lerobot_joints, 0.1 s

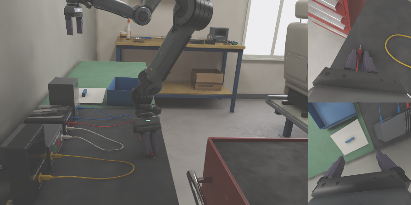R joints 28 -11 -29 84 11 -114 21, 515 3 375, 0 0 -100, 0 100 0, 94. L joints -34 38 -26 83 -6 -67 -12, 13 453 19, -30 46 -84, 84 54 0, 22. Torso joints 784. Base. Camera -149 1301 511, 17 -93 -33, -98 -20 4
{"right_j1.pos": 27.8, "right_j2.pos": -11.1, "right_j3.pos": -29.0, "right_j4.pos": 84.1, "right_j5.pos": 10.9, "right_j6.pos": -113.9, "right_j7.pos": 20.6, "right_grip.pos": 100, "left_j1.pos": -34.5, "left_j2.pos": 37.5, "left_j3.pos": -26.3, "left_j4.pos": 83.0, "left_j5.pos": -6.0, "left_j6.pos": -66.9, "left_j7.pos": -12.2, "left_grip.pos": 24, "t1.pos": 784.1, "forward.pos": 0.0, "left.pos": 0.0, "turn_left.pos": 0.0}

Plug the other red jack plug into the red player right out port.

{"right_j1.pos": 27.8, "right_j2.pos": -11.1, "right_j3.pos": -29.0, "right_j4.pos": 84.1, "right_j5.pos": 10.9, "right_j6.pos": -113.9, "right_j7.pos": 20.6, "right_grip.pos": 100, "left_j1.pos": -34.5, "left_j2.pos": 37.5, "left_j3.pos": -26.3, "left_j4.pos": 83.0, "left_j5.pos": -6.0, "left_j6.pos": -66.9, "left_j7.pos": -12.2, "left_grip.pos": 0, "t1.pos": 784.1, "forward.pos": 0.0, "left.pos": 0.0, "turn_left.pos": 0.0}
